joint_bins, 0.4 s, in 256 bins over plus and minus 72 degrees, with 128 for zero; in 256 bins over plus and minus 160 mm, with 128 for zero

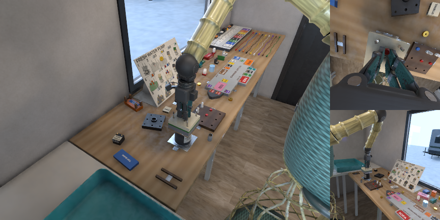R joints 122 8 49 115 -69 -47 82, 574 91 168, 0 0 -100, 9 -100 0, 13. Torso joints 714. Base. Camera 193 676 744, 50 -60 -63, -77 -64 0

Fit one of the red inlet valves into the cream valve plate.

128 128 128 128 128 129 128 18 128 128 128 128
